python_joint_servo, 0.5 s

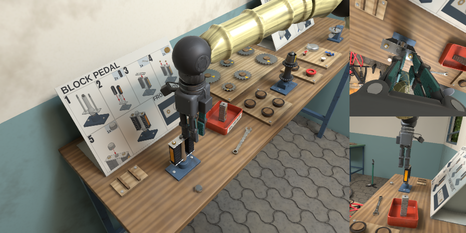R joints 131 44 59 106 118 84 70, 698 -200 149, 0 0 -100, -30 -95 0, 19. Torso joints 483. Camera 525 294 667, 31 -68 -66, -93 -37 -6
arm.servo_j([2.293, 0.764, 1.038, 1.846, 2.054, 1.457, 1.220])
arm.gripper.move(0.019)
torso.move(0.483)

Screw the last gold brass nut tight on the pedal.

arm.servo_j([2.200, 0.820, 1.166, 1.836, 1.993, 1.544, 0.260])
arm.gripper.move(0.016)
torso.move(0.484)
